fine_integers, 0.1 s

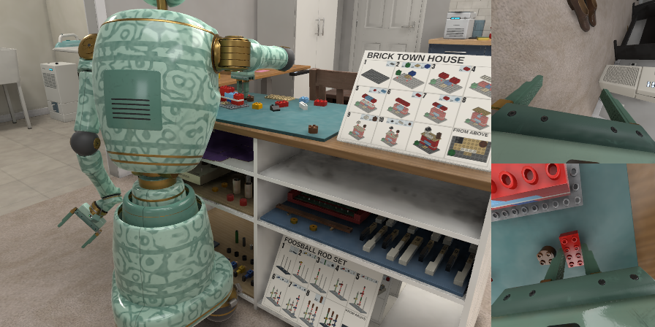R 615 -153 813, -1 -1 -100, 56 83 -1, 30. L 18 392 361, -43 63 -64, -4 70 72, 110. Base. Camera -1089 -561 1148, 91 21 -36, 22 -97 -1
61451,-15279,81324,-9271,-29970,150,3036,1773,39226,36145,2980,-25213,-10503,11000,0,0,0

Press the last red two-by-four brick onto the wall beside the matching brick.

61493,-15280,82666,-9273,-29977,141,35,1770,39227,36148,2980,-25213,-10502,11000,12,-13,4
